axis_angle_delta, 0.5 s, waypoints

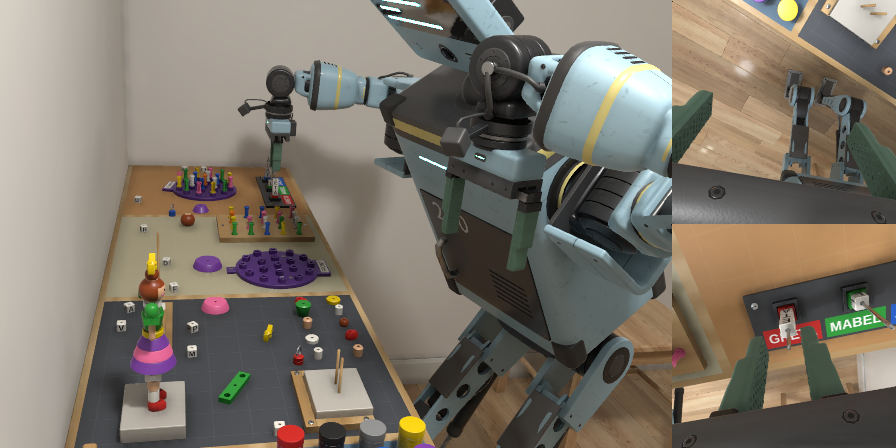R 152 -689 102, 1 -1 -100, -30 -95 0, 28. L 320 244 281, 0 0 -100, 0 -100 0, 110. Base. Camera 876 809 576, -49 -80 -35, -86 50 8

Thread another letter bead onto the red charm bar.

right position: 10.5 2.8 2.7; rotation: 0.06 0.06 1.00 5.8
left position: 0.0 0.0 -0.1
base: -0.1 0.0 0.0
